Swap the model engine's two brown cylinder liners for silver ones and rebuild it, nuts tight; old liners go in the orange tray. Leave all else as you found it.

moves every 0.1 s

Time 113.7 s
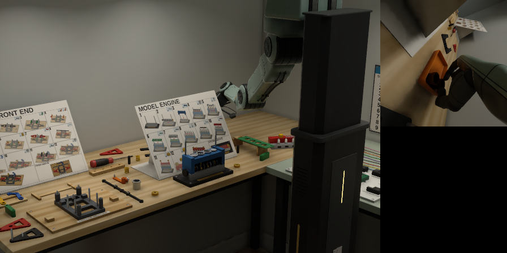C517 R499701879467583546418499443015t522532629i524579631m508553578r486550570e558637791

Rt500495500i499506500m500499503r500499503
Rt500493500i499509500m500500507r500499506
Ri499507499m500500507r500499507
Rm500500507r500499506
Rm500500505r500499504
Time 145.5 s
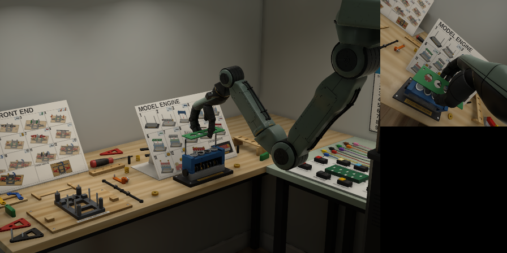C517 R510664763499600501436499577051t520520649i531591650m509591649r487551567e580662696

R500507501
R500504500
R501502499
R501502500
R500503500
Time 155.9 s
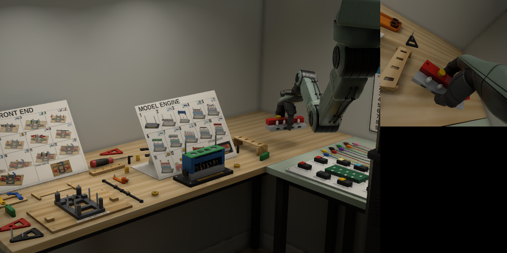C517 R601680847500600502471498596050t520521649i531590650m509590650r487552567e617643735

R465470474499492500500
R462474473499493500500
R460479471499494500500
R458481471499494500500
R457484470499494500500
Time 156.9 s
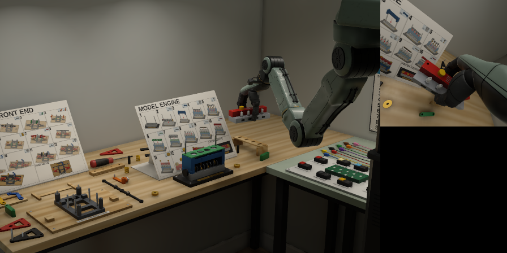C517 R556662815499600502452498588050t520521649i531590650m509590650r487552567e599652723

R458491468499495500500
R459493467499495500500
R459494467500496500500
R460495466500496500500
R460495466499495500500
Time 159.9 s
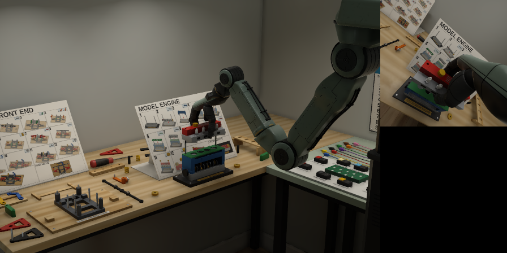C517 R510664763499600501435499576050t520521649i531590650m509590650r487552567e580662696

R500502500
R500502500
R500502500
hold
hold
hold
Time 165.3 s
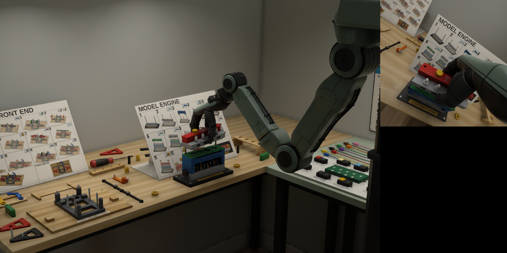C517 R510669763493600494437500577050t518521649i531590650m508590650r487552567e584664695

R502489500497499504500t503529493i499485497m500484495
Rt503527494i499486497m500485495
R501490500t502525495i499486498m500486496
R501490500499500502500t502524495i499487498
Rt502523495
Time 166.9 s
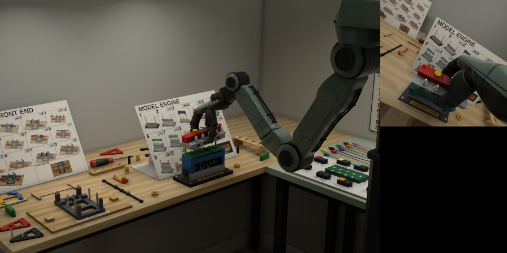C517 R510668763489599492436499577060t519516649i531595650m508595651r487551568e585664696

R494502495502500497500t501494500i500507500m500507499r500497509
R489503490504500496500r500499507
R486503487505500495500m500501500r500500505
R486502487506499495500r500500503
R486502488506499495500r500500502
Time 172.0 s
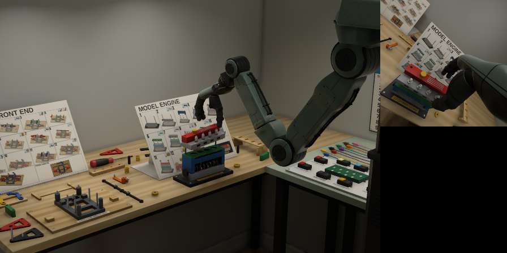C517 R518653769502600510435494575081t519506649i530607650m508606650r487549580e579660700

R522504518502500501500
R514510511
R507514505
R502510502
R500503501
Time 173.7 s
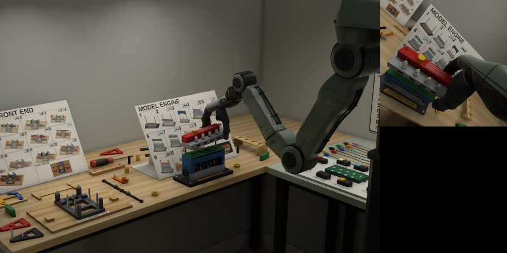C517 R523667773501599510435493576081t519506649i530607650m508606650r487549580e588666695

hold
hold
Rt500503500i500499500m500497500
Rt500506500i500495500m500493500
Rt500510500i500492500m500490500
Rt500511500i500491500m500489500
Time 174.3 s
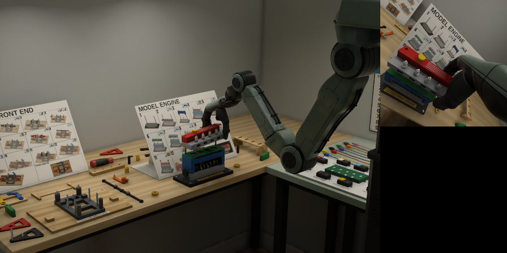C517 R523667773502599510435494576070t520512649i530602650m508600650r487549580e588665696

Rt500510500i500490500m500489500
Rt500509500i500490500m500495500
Rt500497500i500499500m500499500
Rt500502499i500501499m500497499r500500499
Rt501508498i500498499m500494498r500500496
Rt501513498i500495499m500492498
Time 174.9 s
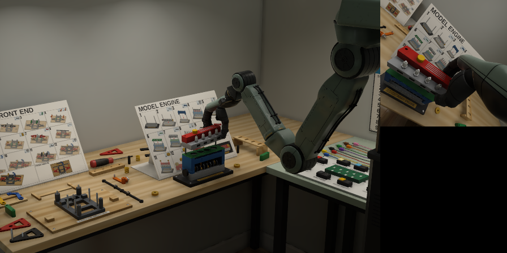C517 R523667773502599510435494576054t520520649i530594650m508593650r487549579e588665696

Rr500500496
Rt501514498i500492499m500489498r500500497
Rr500500497
Rr500500497
Rr500501497
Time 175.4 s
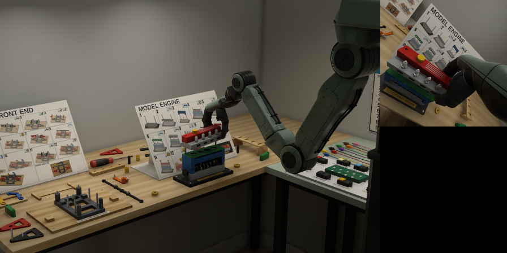C517 R523667773502599510435494576051t520521648i531591650m508591650r487549573e588665696

hold
Rr500501497
R501500500
R500501500499500501500
R500503500498500501500r500501498
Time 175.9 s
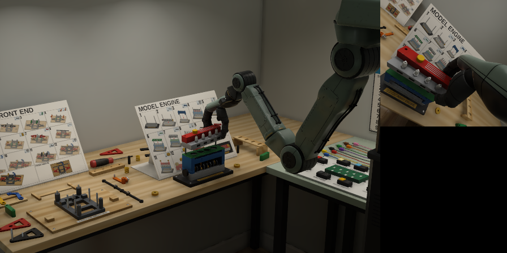C517 R523667773501600509435494576051t520521648i531591650m508591650r487550569e588665696

R501503500498500501500
R501504500498500501500
R500503500
R500501500499500501500
R500500500499500501500
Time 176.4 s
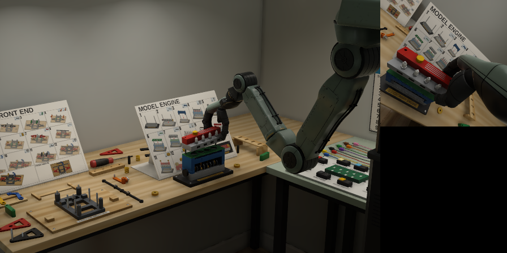C517 R523669773500600507435495576051t520521648i531591650m508591650r487551567e589665696

R500501501499500501500
R500502501498500501500
hold
R501501500499500502500
hold
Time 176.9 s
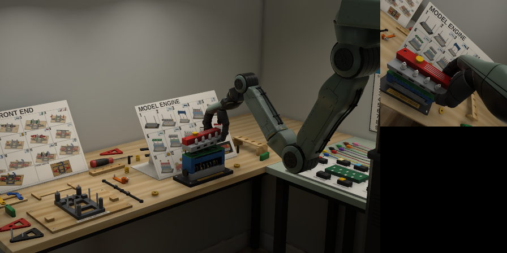C517 R523670774498600504435495576051t520521648i531591650m508591650r487551567e589666696

hold
hold
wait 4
R501501500
R501504499
R501506499
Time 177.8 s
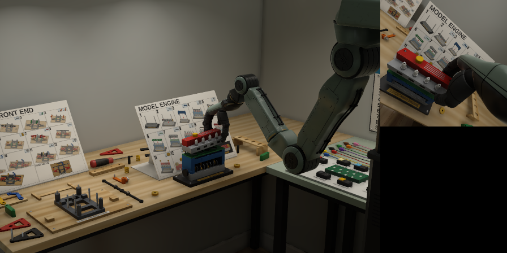C517 R523671773497600504435495576051t520521648i531591650m508591650r487551567e590666696

R501506500
R501506499
R500505499
hold
hold
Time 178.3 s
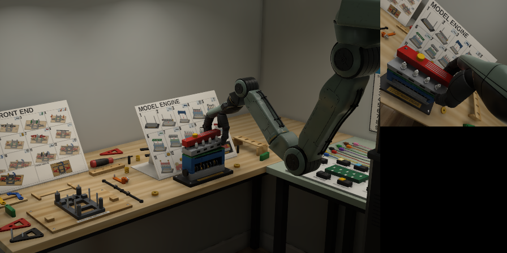C517 R523674773497600504436495576051t520521648i531591650m508591650r487551567e591667695

hold
R501502499
R501504499
R500504500
R500504500
R501503499499500500500
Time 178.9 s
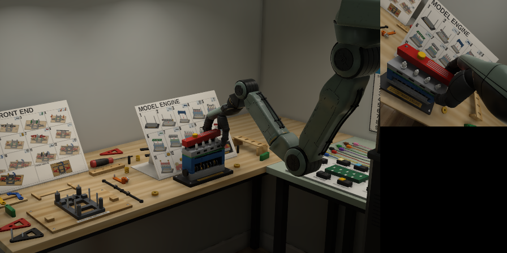C517 R523676773497600504436495576051t520521648i531591650m508591650r487551567e591667694

R500503499
R500504500
R500503500
hold
hold
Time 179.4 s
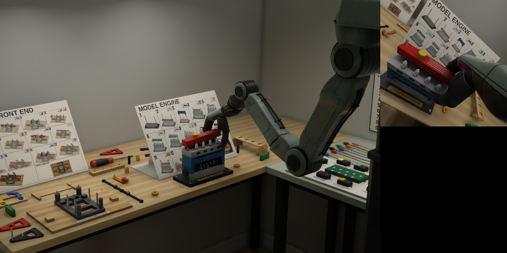C517 R523677773497600504436496576051t520521648i531591650m508591650r487551567e592667694

Rt500508499i499497500m500495499
R500500499t500501500i500500501m500500501
R500499499t500499500i500501500m500501500
R500498500
R500492500t500499500i500501499m500500499
R500485500t500499500m500501500
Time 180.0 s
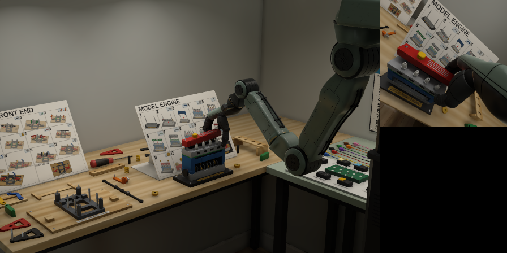C517 R523676773498600503436496576054t520519648i531593650m508593650r487551567e591667694

R498481502500500499500t500495500i500505500m500505500r500500501
R497482504501500497500t500494500i500506500m500507500r500498506
R495485505501500495500r500497508
R495488505502500495500i500502500r500498508
R497493503r500500506
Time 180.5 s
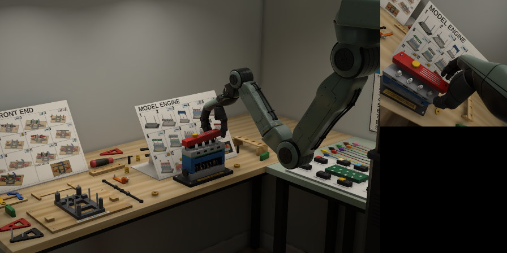C517 R521667776504600506435498576067t520513649i531599649m508599650r487548576e585663700

Rt499500500r500500504
hold
hold
Rr500500501
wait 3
Rt500504500i500496500m500496499
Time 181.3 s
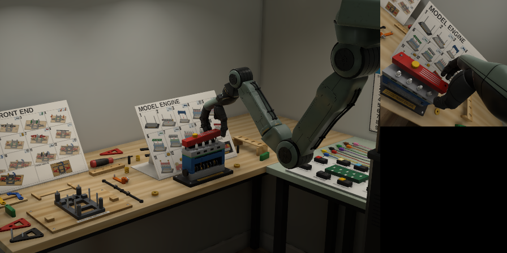C517 R521666776504600506435498576067t519513649i531599650m508599650r487548580e585663700

Rt500507500i500493500m500493499
Rt500510500i500490500m500490500
Rt500511500i500489500m500489500
Rt500510500i500489500m500489500
Rt500509500i500489500m500489500
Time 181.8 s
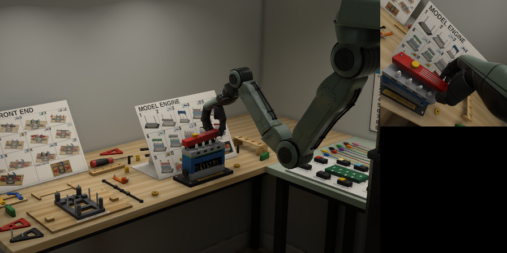C517 R521666776504600506435498576037t519527649i531583650m508584649r487548580e585663700

Rt500509500i500489500m500489500
Rt500510500i500499500m500495500
Rt500499499m500500499
Rt501504498i499498499m499498498r500501497
Rt501509497i499493498m499494497r500500496
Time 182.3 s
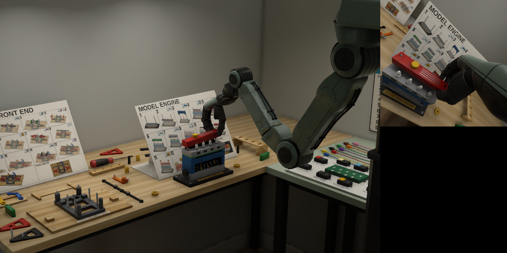C517 R521667776504600506435498576028t520533648i531581650m508581650r487549578e585663700

Rt501511497
Rt501512497i499492498m500492497r500500497
Rm500492498r500500497
Rr500500497
Rr500501497
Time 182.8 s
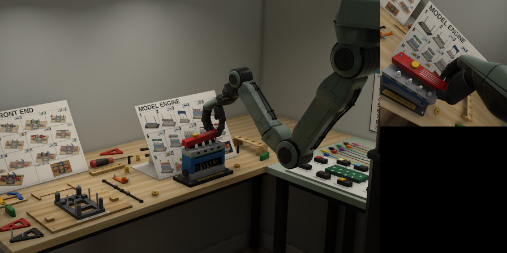C517 R521667776504600506435498576026t520534648i531579649m508579650r487548573e585663700

Rr500501497
R501499500499500500500
R501499500498500501500r500501497
R501499500498499502500
R501500501499499503500
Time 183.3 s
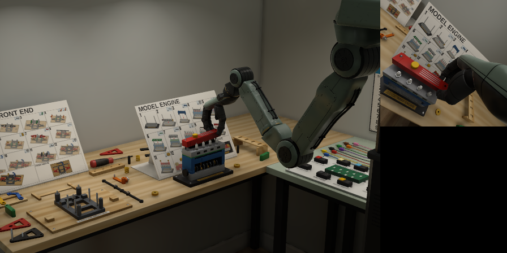C517 R521667776502600504435499576026t520534648i531579650m508579650r487550569e585662701

R501500501499500502500r500501498
R501501500499500501500
R501501500499500501500
R501502500
R501502500499500501500
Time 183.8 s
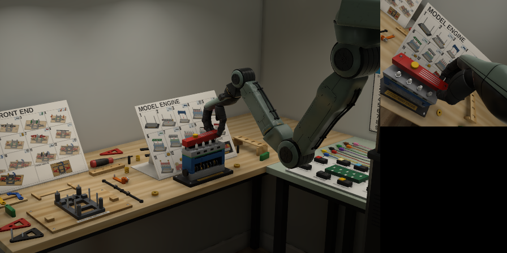C517 R521667776500600502435498576026t520534648i531579650m508579650r487551567e586663701

hold
R500502499
R500502499
R500502500
hold
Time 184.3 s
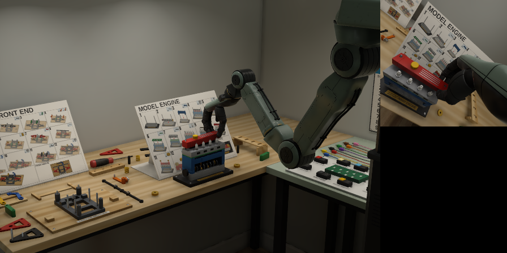C517 R521668776499600502435498576026t520534648i531579650m508579650r487551567e587663700

hold
hold
R501502499
R501504499t500511497r500501500
R501506499
R501506499
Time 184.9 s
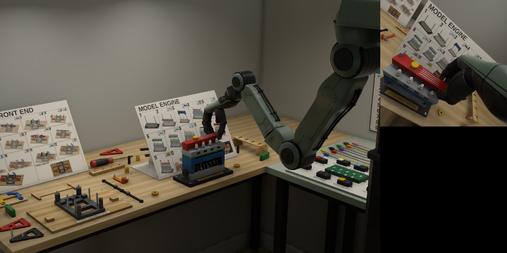C517 R521670776499600502435498576026t520534648i531579650m508579650r487552567e587663700

R501505499
R501504499
R501504500
R501504500
hold
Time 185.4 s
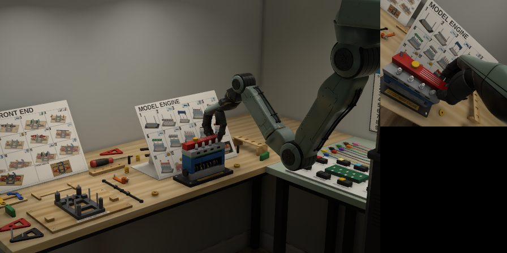C517 R521672776499600502435498576026t520534648i531579650m508579650r487552567e588664699

hold
Rt500505499i500496499m500496499
Rt500500501i500499500m500499500
Rt500499500i500501500m500501500
hold
Rt500499500i500501500m500501500
R500501499t500499500i500501500m500501500
Rt500495500i500505500m500505500r500500501
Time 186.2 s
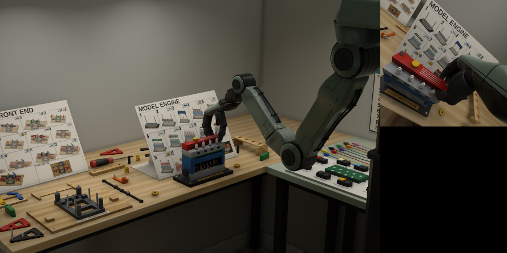C517 R522673776499600502435498576030t519532648i531582650m509581650r487552567e588664699

R500500500500500501500t500495500i500506500m500507499r500498505
Ri500504500r500498506
Rt500498501m500502500r500499506
R500495500t500498501r500499506
R500486500r500499506
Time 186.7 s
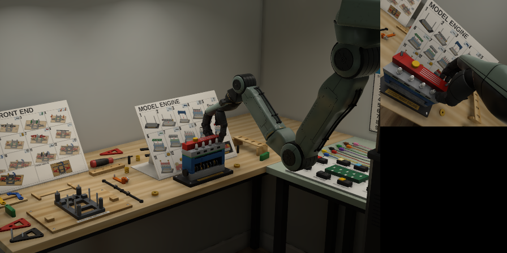C517 R522672776498600502435498576042t519526649i531587650m509588650r487550575e588664699

R500479500m500499500r500498505
R500478500
R502484504
R507493511499500499500
R513505518
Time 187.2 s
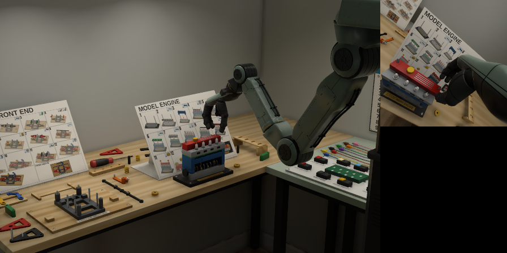C517 R523663778499600501435498576042t519525649i531587650m509587650r487548580e586661704

R517519523
R521530521500501500500
R525539513
R527544506500501499500
R528545503
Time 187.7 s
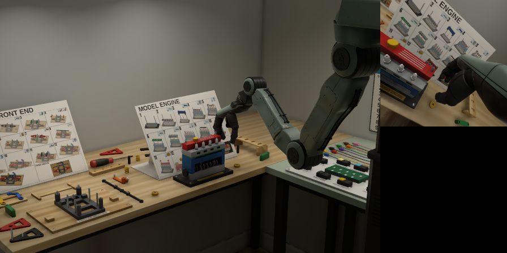C517 R535680787500600500436500576042t519525649i531587650m509587650r487548580e595665701

R525541501
R520532500
R513521499
R506509499
hold
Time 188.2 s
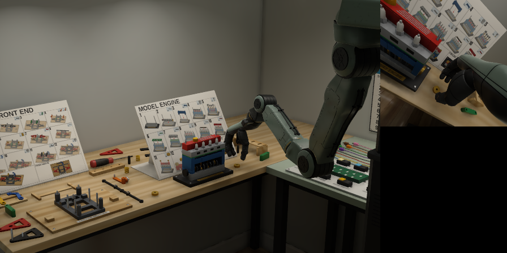C517 R544695787500600500436500577042t519525649i531587650m509587650r487548580e602669694

hold
hold
hold
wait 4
R499500501
hold
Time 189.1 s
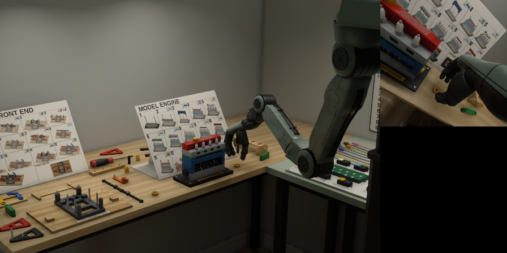C517 R544695787500600500436500577042t519525649i531587650m509587650r487548580e601669694

R500500500
hold
hold
R501511501t500502500i500499500m500498500
R501520501t500504499m500499500
R501521501t501509498i499496499m500497499r500501498
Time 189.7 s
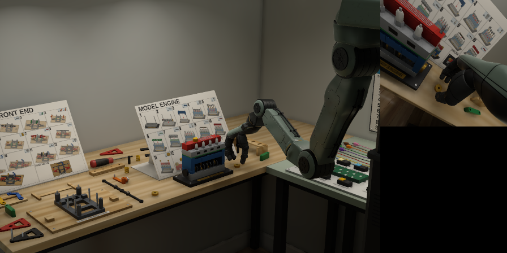C517 R544701787500600500436500577038t519528648i531586650m508586650r487548580e602670693

R500516501500500500500t500501500i499500500m499500500r500501500
R500512499i500499500
R500507499t500496501m500500501r500500501
R500504500
Rt500499500
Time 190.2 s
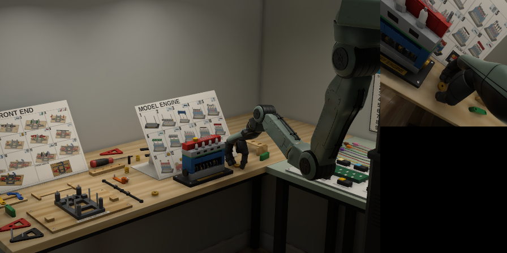C517 R545705787500600500436500577037t520528649i531584650m508585650r487549580e603670692

R500500500
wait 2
Rt500503500i500498500m500496500
Rt500507500i500494500m500492500
Rt500510500i500491500m500490499
Rt500512500i500489500m500494499
Rt500504500i500496500m500495500
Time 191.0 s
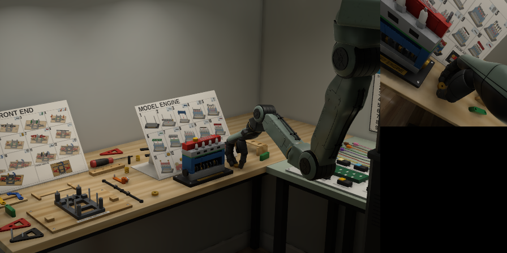C517 R545705787500600500436500577020t520536649i531575650m508576650r487549580e603670692

Rt500498500i500496500m500500501
Rt500504498i500499499m500498499
Rt501510497i499497499m500497498r500500498
Rt501516496i499495498m499494497r500500496
hold
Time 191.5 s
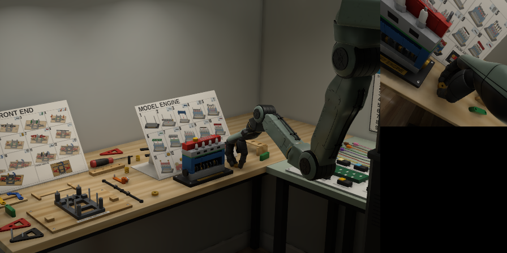C517 R545705787500600500436500577017t520538648i531574649m508575650r487549578e603670692

Ri499494498m500493497r500500497
Rm500493497r500500497
Rr500500497
Rr500500497
Rr500501497
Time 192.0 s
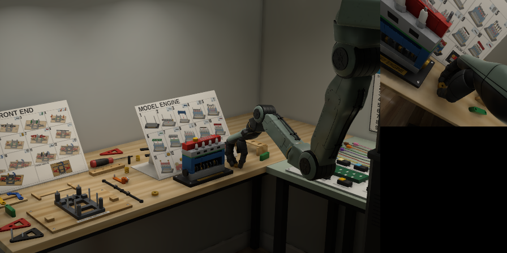C517 R545705787500600500436500577016t520539648i531573649m508575650r487549573e603670692

R500495500
R500486500r500501497
R497474500500498500500
R492464500500494500500r500501498
R487458499500490500500
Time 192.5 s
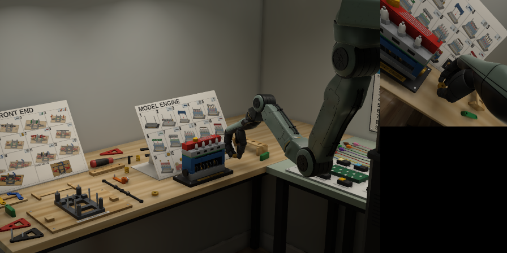C517 R542693787500600501431499573016t520539648i531573649m508575650r487551568e601669695

R484453498500488500500r500501499
R482451496499487500500
R481451494499487500500
R479455491499486500500
R474461486499486500500
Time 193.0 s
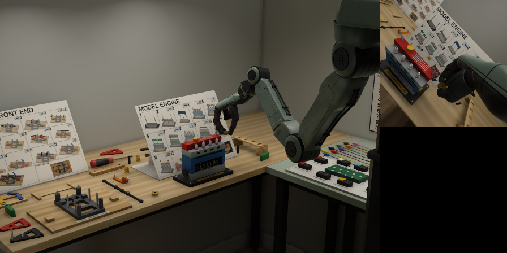C517 R532667784500600501415500553016t520539648i531573649m508575649r487551568e593661708

R472471484499488500500
R475482484500490500500
R483491488500494500500
R493497494
R499499499
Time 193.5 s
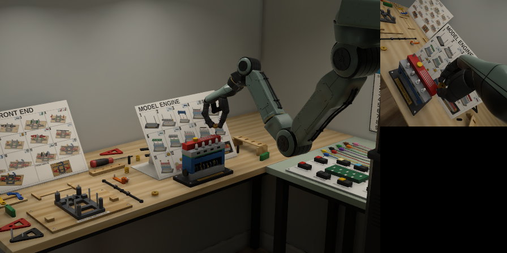C517 R522660778500600501409500542016t520539648i531573649m508575649r487551568e586657712

hold
hold
hold
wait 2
R501505500
R502510499
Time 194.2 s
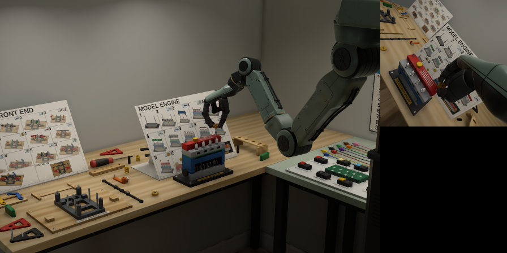C517 R522661778500600500410500543016t520539648i531573649m508575649r487551568e587657711

R501509499
R500505500
R500504500
R500504500
hold
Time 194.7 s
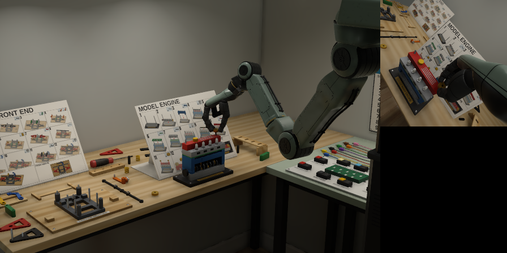C517 R523665778500600500410500543016t520539648i531573649m508575649r487551568e588658710

hold
hold
R500501500
R500503500
R501504500
R500503500500502500500
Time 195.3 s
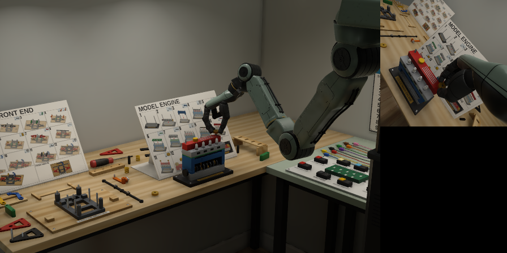C517 R523666778500600500410500543016t520539648i531573649m508575649r487551568e588659709

R500502499500512500500
R500501499500524500500
R500500499500533500500
R500499499500534500500
R500499499501522500500t501511497m500491497
